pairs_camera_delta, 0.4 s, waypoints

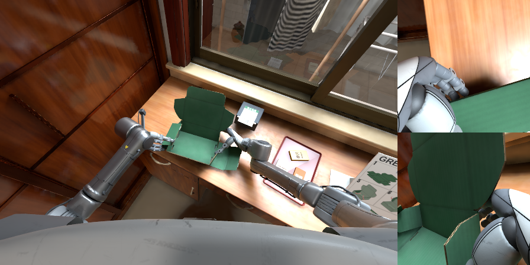R 76 40 888, -88 31 36, -8 -85 52, 104, tips 8 -16 130, 25 123 129, 6 118 132, -12 118 128. L -150 45 836, 81 19 56, 59 -28 -75, 67, tips 12 -9 134, 25 -92 135, 6 -93 136, -11 -93 131. Base. Head 2 58. Camera 815, 0 -53 -85

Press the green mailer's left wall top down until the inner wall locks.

R: position x=+45 y=+12 z=-25 rotation rx=+0.1 ry=+0.0 rz=+0.0 grip=-6 thumb thumb_x=+1 thumb_y=+11 thumb_z=+3 index index_x=+0 index_y=-16 index_z=+6 middle middle_x=+0 middle_y=-11 middle_z=+2 ring ring_x=+0 ring_y=-11 ring_z=+3 | L: position x=+1 y=+0 z=+0 grip=+1 thumb thumb_x=+0 thumb_y=+0 thumb_z=+0 index index_x=+0 index_y=+0 index_z=+0 middle middle_x=+0 middle_y=+0 middle_z=+0 ring ring_x=+0 ring_y=+0 ring_z=+0 | base forward=+0 left=+0 turn_left=+0.0
